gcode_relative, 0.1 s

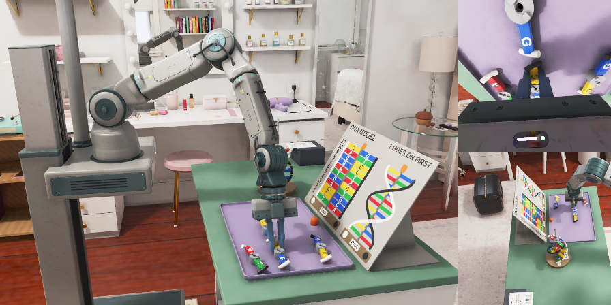R 493 -365 772, 1 -30 -95, 100 -1 1, 13. Base. Camera 259 -1268 1319, 12 95 -30, 99 -13 -2

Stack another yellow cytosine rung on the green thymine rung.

G91 G1 X0.0 Y-0.1 Z12.9 A0.0 B0.0 C0.0 S0.0
